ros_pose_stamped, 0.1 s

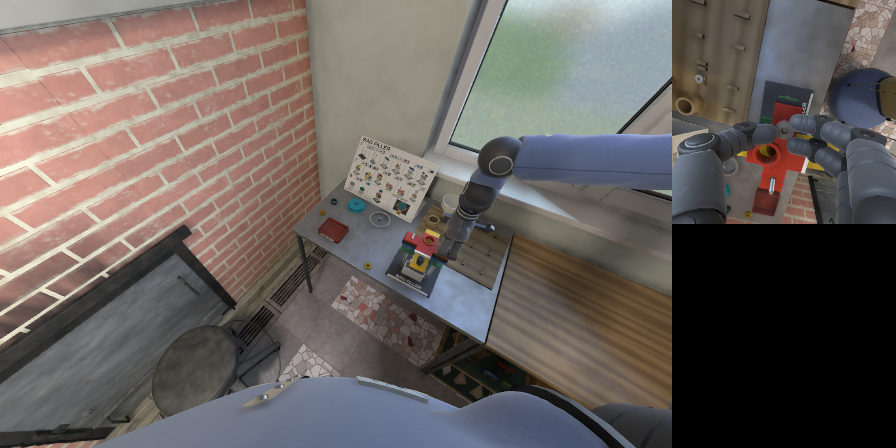R 590 -358 1011, 3 -2 -100, -92 39 -4, 12, tips 0 -19 159, 15 16 160, -15 14 160. Base. Head 2 50. Camera 133 -6 1673, 64 3 -77, 4 -100 -1
pose: {position: {x: 0.5899, y: -0.3583, z: 1.0112}, orientation: {x: -0.550, y: 0.835, z: -0.018, w: 0.008}}
gripper: {position: 0.0115}
thumb: {thumb_x: 0.0000, thumb_y: -0.0191, thumb_z: 0.1587}
index: {index_x: 0.0152, index_y: 0.0156, index_z: 0.1602}
middle: {middle_x: -0.0152, middle_y: 0.0142, middle_z: 0.1601}
base: {forward: 0.0000, left: 0.0000, turn_left: 0.000}
head: {pan: 0.036, tilt: 0.873}

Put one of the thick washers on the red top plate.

pose: {position: {x: 0.5899, y: -0.3585, z: 1.0084}, orientation: {x: -0.550, y: 0.835, z: -0.018, w: 0.008}}
gripper: {position: 0.0000}
thumb: {thumb_x: 0.0000, thumb_y: -0.0150, thumb_z: 0.1567}
index: {index_x: 0.0152, index_y: 0.0107, index_z: 0.1575}
middle: {middle_x: -0.0152, middle_y: 0.0111, middle_z: 0.1587}
